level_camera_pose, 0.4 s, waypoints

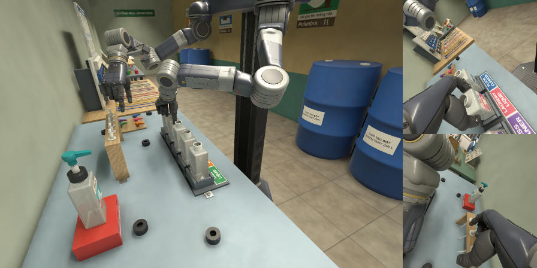R -280 203 644, 1 100 0, 4 0 -100, 50, tips 15 1 124, 16 89 127, 6 43 74, -10 41 66, -22 39 59. L -135 308 716, 1 100 0, 39 0 -92, 51, tips 15 -13 124, 24 -79 125, 6 -79 125, -10 -43 56, -22 -42 51. Base. Camera 1222, -2 46 89, 100 5 0
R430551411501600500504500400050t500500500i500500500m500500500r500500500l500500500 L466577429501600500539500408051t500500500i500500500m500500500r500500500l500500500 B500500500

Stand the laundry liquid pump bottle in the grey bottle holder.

R421553415500600500499500400034t500511500i499493498m500500501 L466577429500600500539500408056t500503500i500497500m500497500l501500500
